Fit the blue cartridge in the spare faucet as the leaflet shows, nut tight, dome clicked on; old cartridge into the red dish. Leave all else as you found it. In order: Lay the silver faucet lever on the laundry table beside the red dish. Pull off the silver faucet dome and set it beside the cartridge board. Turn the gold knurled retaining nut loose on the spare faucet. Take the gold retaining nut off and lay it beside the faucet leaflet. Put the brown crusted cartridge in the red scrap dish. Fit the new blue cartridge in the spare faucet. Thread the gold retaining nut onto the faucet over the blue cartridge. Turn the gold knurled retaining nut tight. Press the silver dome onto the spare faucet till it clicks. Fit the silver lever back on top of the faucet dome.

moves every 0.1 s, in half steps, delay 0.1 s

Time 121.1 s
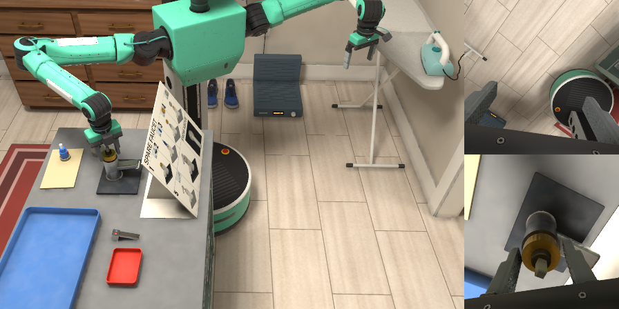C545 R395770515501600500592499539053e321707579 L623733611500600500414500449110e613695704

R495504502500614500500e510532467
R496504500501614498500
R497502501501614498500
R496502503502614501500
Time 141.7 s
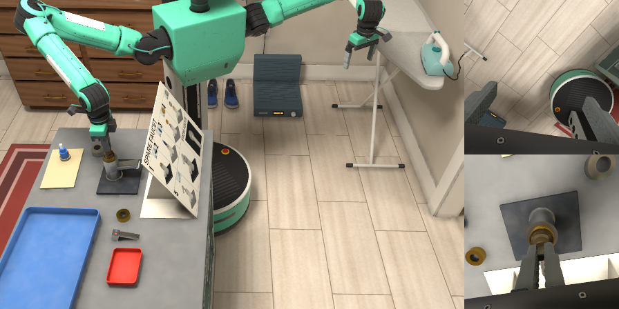C545 R395759515500600500500500600008e331674583 L623733611500600500414500449110e613694704

R494460499
R490468475
R486480446498500499500
R485498417496500500500
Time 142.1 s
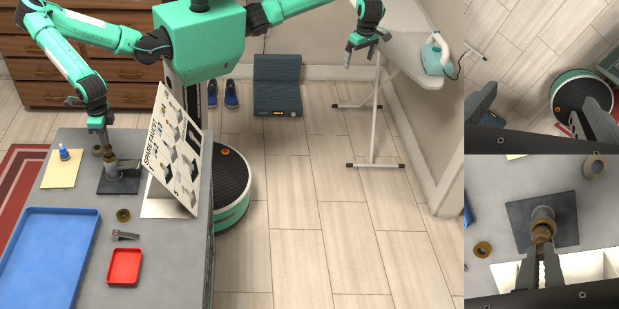C545 R394752512500600500500500600008e332675582 L623733611500600500414500449110e613694704

R487508400494500499500e535516412
R495516393494500499500e545514404
R502518392493500501500e558508401
R510522394493500501500e571498401
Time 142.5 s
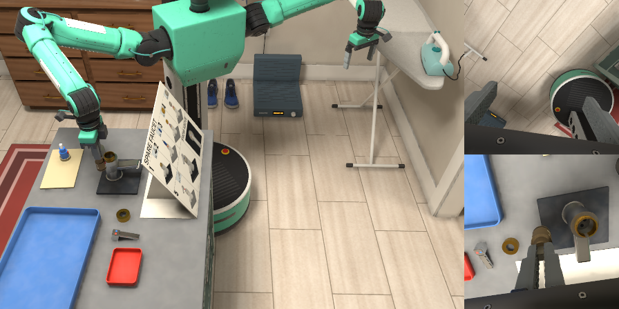C545 R393753490500600497500503600008e337680566 L622733611500600500414500449110e613694704

R519524393494500499500e584488403
R526526394492500498500e594484404
R531528397e604486407
R536528400494498499500
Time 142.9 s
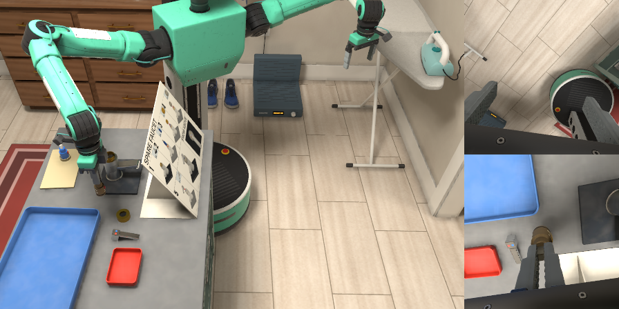C545 R398758468500600493500507600008e351680550 L623733611500600500414500449110e613694704

R544530401494498499500
R552532405492498498500
R556534409492500498500
R561536414492500498500
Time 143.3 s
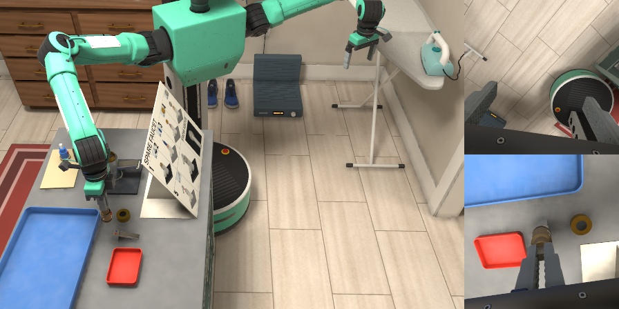C545 R407764447500599490500510599008e370683535 L623733611500600500414500449110e613694704

R564538420
R556540436493498501500
R544538457493498501500
R523524480
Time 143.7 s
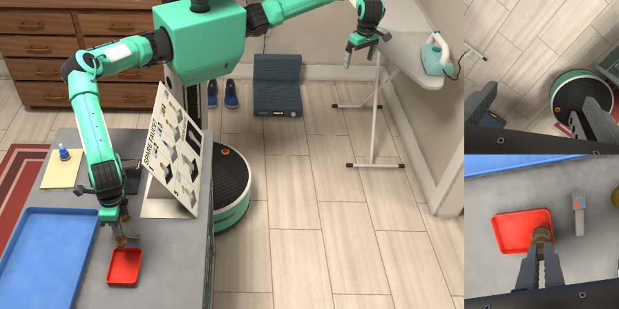C545 R419772432500599486500514599008e386691525 L623733611500600500414500449110e613695704

R507508495
R497500501498500499500
hold
R496504503
